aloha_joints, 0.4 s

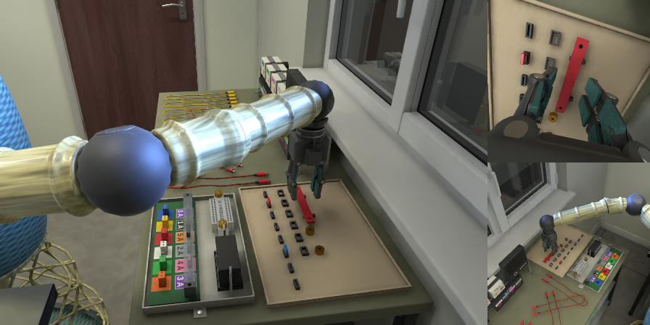R joints 104 3 76 71 -72 -83 -43, 808 209 67, -1 0 -100, 95 31 -1, 46. Torso joints 488. Base. Camera 804 -604 620, -15 84 -51, 98 18 0
[1.812, 0.044, 1.326, 1.233, -1.259, -1.443, -0.745, 0.41, 0.488, 0.000, 0.000, 0.000]

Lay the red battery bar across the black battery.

[1.810, 0.044, 1.321, 1.234, -1.260, -1.436, -0.743, 0.41, 0.488, 0.000, 0.000, 0.000]
